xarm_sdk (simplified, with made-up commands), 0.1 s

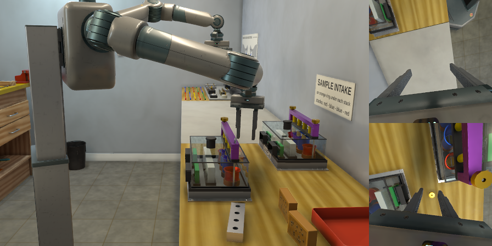R 624 -216 113, -1 0 -100, -74 67 1, 50. L 750 276 327, 0 0 -100, -89 46 0, 128. Base. Camera -164 -1388 483, 39 89 -22, 92 -40 0
right.set_servo_cartesian([624.3, -215.7, 113.3, 179.6, -0.3, -132.2])
right.set_gripper_position(329)
left.set_servo_cartesian([749.8, 275.6, 327.0, -179.9, 0.1, -117.2])
left.set_gripper_position(850)
base.move(0.0, 0.0, 0.0)

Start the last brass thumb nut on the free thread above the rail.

right.set_servo_cartesian([639.9, -186.0, 69.8, 180.3, 0.0, -107.9])
left.set_servo_cartesian([749.8, 275.3, 327.0, -179.9, 0.0, -117.2])
